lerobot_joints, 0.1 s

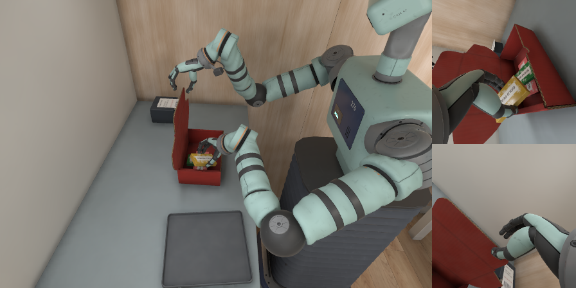R joints 62 12 -8 100 53 -132 73, 589 -115 301, 25 -1 -97, 97 0 25, 31, tips 13 18 104, 18 60 105, 3 63 105. L joints 62 39 -64 111 49 -72 37, 502 14 104, 47 14 -87, -45 89 -10, 42, tips 13 -14 104, 17 -68 105, 3 -69 105. Torso joints 291. Base. Camera 440 638 720, 3 -75 -66, -100 -6 2
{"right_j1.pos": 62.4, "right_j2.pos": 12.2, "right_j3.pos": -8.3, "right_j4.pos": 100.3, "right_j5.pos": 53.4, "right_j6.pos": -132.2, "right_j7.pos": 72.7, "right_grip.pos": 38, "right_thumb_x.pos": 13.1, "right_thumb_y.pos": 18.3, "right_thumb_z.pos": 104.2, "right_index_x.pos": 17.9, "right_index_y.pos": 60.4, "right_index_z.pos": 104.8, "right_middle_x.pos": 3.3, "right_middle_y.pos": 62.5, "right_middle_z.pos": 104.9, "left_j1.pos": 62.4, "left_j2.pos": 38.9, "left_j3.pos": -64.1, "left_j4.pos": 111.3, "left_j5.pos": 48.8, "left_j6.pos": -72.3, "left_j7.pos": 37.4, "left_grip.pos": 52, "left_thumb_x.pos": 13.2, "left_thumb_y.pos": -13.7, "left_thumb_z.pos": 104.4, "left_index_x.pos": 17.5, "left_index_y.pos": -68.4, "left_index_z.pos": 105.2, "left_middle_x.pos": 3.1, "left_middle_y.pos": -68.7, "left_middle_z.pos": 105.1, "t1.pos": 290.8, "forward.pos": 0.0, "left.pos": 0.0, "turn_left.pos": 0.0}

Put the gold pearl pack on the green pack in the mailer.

{"right_j1.pos": 62.6, "right_j2.pos": 12.6, "right_j3.pos": -9.0, "right_j4.pos": 99.9, "right_j5.pos": 53.0, "right_j6.pos": -131.2, "right_j7.pos": 73.0, "right_grip.pos": 29, "right_thumb_x.pos": 13.1, "right_thumb_y.pos": 21.7, "right_thumb_z.pos": 103.8, "right_index_x.pos": 17.9, "right_index_y.pos": 58.9, "right_index_z.pos": 104.8, "right_middle_x.pos": 3.2, "right_middle_y.pos": 60.9, "right_middle_z.pos": 104.9, "left_j1.pos": 63.3, "left_j2.pos": 45.5, "left_j3.pos": -67.1, "left_j4.pos": 113.8, "left_j5.pos": 49.8, "left_j6.pos": -60.1, "left_j7.pos": 20.0, "left_grip.pos": 34, "left_thumb_x.pos": 14.3, "left_thumb_y.pos": -35.4, "left_thumb_z.pos": 99.5, "left_index_x.pos": 17.4, "left_index_y.pos": -54.0, "left_index_z.pos": 103.2, "left_middle_x.pos": 3.7, "left_middle_y.pos": -60.4, "left_middle_z.pos": 103.3, "t1.pos": 289.8, "forward.pos": 0.0, "left.pos": 0.0, "turn_left.pos": 0.0}
